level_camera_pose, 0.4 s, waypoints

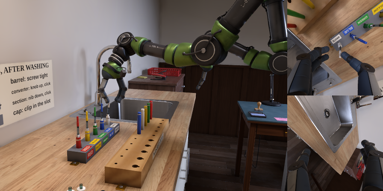R 259 164 1353, -56 70 44, -54 -72 44, 126, tips 0 -75 146, 12 74 147, -12 74 147. L -123 222 1002, 0 100 0, -83 0 -56, 30, tips 0 24 145, 12 -23 147, -12 -23 146. Base. Camera 365, 0 20 98, 100 -2 0
R565541588444570544446428544126t500500500i500500500m500500500 L469555500500600500417500444030t500500500i500500500m500500500 B500500500

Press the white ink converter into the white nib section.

L468551499501600500417501444030m500501500 B500501500
